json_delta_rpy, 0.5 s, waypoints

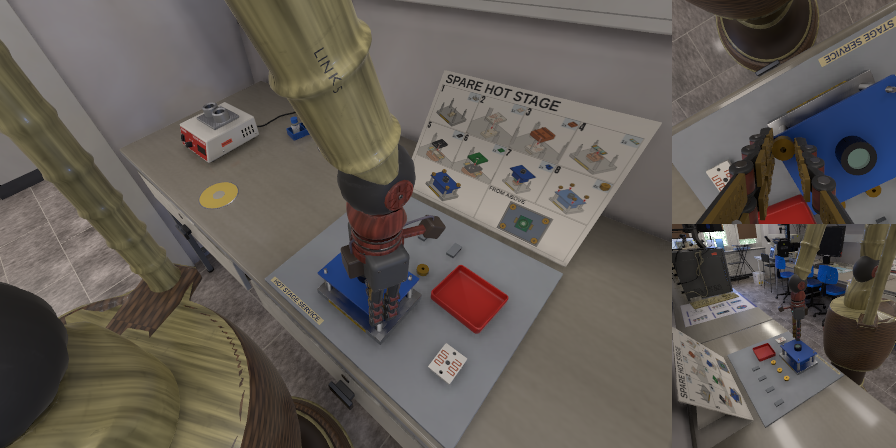R 282 272 112, 0 0 -100, -56 83 0, 23. Base. Camera 335 0 615, -25 64 -73, 96 25 -10

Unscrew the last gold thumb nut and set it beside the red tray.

{"arm": {"position": {"x": 0.5, "y": -0.1, "z": -0.6}, "rotation": {"roll": 0.1, "pitch": -0.3, "yaw": -12.8}, "grip": 0.29}, "base": {"forward": 0.1, "left": -0.1, "turn_left": 0.0}}
